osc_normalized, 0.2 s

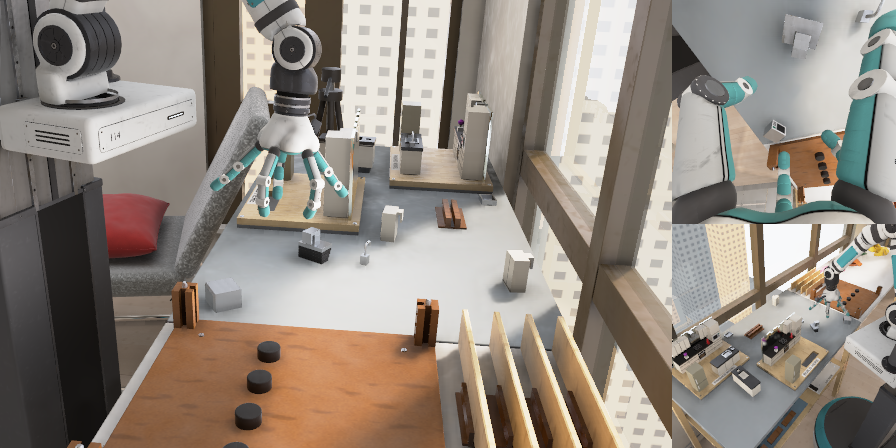R 463 0 125, -4 -12 -99, 55 -83 8, 105, tips 0 -61 147, 112 -36 130, 36 49 147, -36 49 147, -111 -36 131. Base. Camera 927 -974 518, -33 87 -37, 93 36 4

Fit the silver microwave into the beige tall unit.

[0.000, -0.103, -0.067, 0.006, -0.021, -0.342, -0.34, 0.000, 0.000, 0.000, 0.000, 0.000, 0.000, 0.000, 0.000, 0.000, 0.000, 0.000, 0.000, 0.000, 0.000, 0.000, 0.000, 0.000, 0.000]
